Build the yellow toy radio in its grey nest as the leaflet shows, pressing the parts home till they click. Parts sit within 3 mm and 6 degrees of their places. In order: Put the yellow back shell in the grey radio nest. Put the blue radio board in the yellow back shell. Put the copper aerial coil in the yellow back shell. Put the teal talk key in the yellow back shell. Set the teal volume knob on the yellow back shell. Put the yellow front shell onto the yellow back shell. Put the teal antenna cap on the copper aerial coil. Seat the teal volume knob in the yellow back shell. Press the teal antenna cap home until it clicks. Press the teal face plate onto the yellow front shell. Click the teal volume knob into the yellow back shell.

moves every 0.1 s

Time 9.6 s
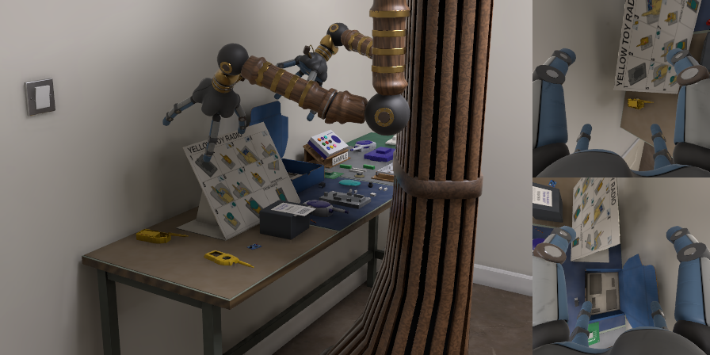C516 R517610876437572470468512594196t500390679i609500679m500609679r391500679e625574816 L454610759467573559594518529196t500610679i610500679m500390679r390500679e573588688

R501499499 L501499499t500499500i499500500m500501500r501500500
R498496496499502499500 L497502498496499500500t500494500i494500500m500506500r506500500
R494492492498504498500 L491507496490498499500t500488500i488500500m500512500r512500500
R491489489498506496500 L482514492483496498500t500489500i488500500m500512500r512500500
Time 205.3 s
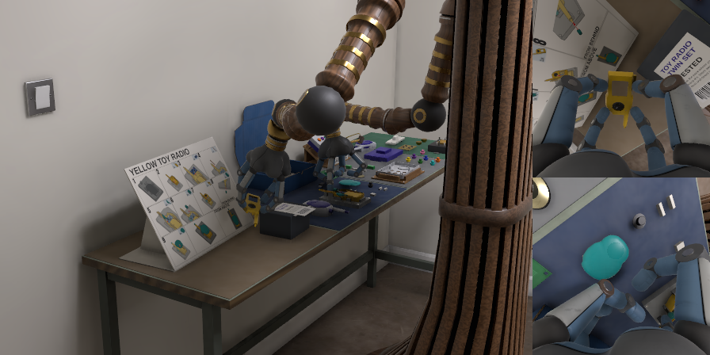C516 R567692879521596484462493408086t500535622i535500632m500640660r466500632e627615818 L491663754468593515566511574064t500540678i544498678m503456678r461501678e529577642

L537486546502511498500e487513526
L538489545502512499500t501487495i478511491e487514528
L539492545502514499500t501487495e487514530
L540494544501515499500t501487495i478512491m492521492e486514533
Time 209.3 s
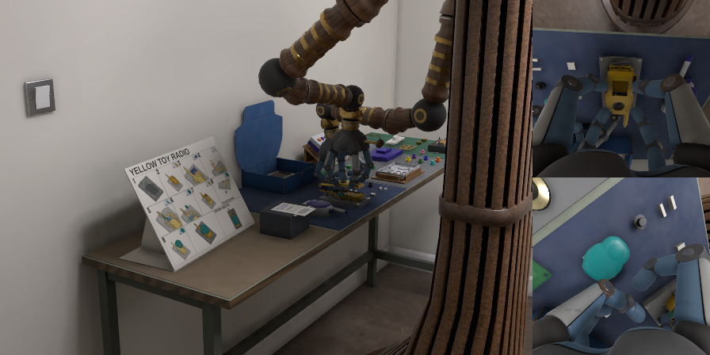C516 R567692879521596484462493408085t500535622i535500632m499639661r466500632e628615818 L566676838497600501524501403065t500541678i544499678m502456678r461501678e507576759

L502505498502500502500t502487495
R501500500 L501506498502500502500t502487495
L501506498502499502500t502487495
L501505498502499502500t502487495
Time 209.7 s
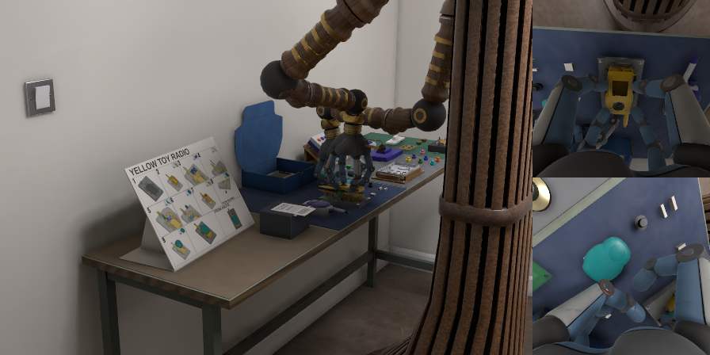C516 R567693879521596484462493408085t500535622i535500632m499639661r466500632e628615818 L566678838494600503524505403065t500541678i544499678m502456678r461501678e509577758

L501504498502500502500t502487495
Lt502487495
Lt502487495
L500500499t502487495
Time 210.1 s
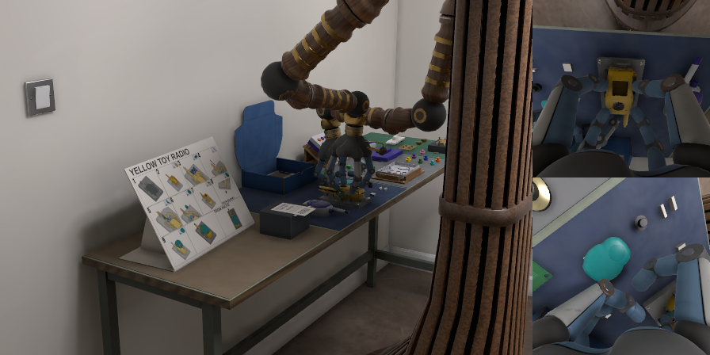C516 R567693879521596484462493408085t500535622i535500632m499639661r466500632e628615818 L566679838493600505524506403065t500541678i544499678m502456678r461501678e509578758

Lt502487495
Lt502487495
L501500499500499500500t502487495m489521491
L501502499t502487495
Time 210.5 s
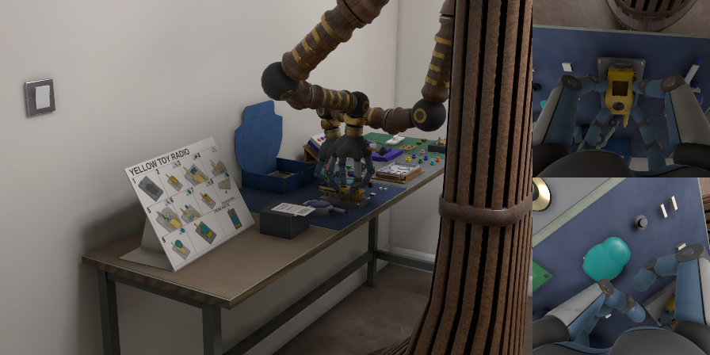C516 R567693879521596484462493408085t500535622i535500632m499639661r466500632e628615818 L566680838493600504525506403065t500541678i544499678m502456678r461501678e509578758

L500502499t502487495
L500502499t502487495
L501502499t502487495
L501502499t502487495
